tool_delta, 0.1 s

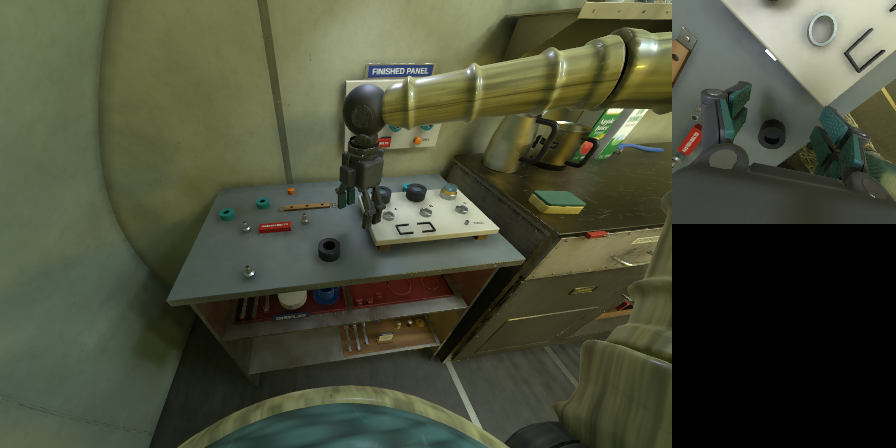R 56 338 451, 0 100 0, 58 0 -82, 87. Base. Head -8 40. Camera 437, 0 64 76, 100 0 0

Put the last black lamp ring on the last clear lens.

R452500514501499486500 B500500500
